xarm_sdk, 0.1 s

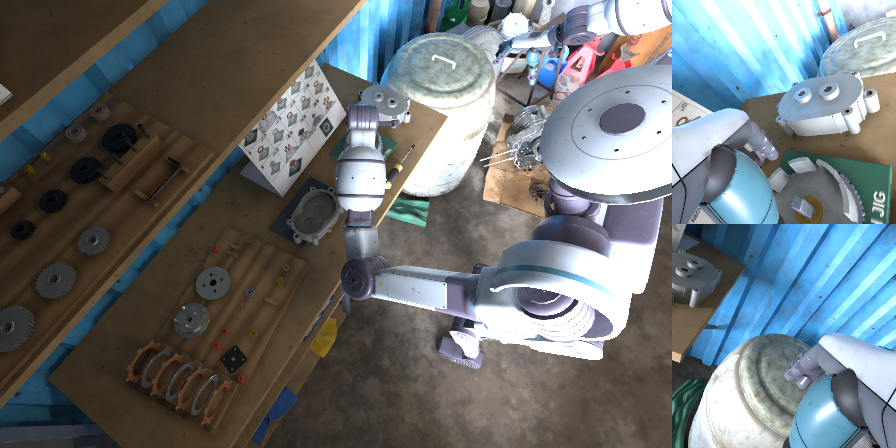R 299 -654 151, 0 0 -100, 94 -35 0, 119, tips 21 -14 152, 30 130 154, 6 130 155. L 682 -226 89, 0 0 -100, -56 83 0, 85, tips 21 14 152, 21 -129 153, 9 -55 93. Base. Camera 327 560 1185, 23 -37 -90, -89 -45 -5
right.set_servo_cartesian([299.2, -653.5, 151.4, -179.8, 0.3, 69.5])
right.set_gripper_position(850)
right.move_thumb(21.3, -13.6, 151.9)
right.move_index(29.9, 129.6, 153.6)
right.move_middle(5.8, 130.3, 154.5)
left.set_servo_cartesian([682.1, -226.3, 89.2, -179.9, 0.1, -145.7])
left.set_gripper_position(606)
left.move_thumb(21.4, 13.5, 151.9)
left.move_index(21.3, -129.0, 152.7)
left.move_middle(8.6, -54.5, 92.7)
base.move(0.0, 0.0, 0.0)

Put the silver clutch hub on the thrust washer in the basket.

right.move_thumb(21.2, -13.5, 151.9)
left.set_servo_cartesian([682.3, -223.6, 95.2, -179.9, 0.1, -145.7])
left.set_gripper_position(536)
left.move_thumb(21.4, 5.4, 152.9)
left.move_index(21.3, -119.9, 154.3)
left.move_middle(8.7, -54.3, 92.1)
base.move(0.0, 0.1, 0.0)
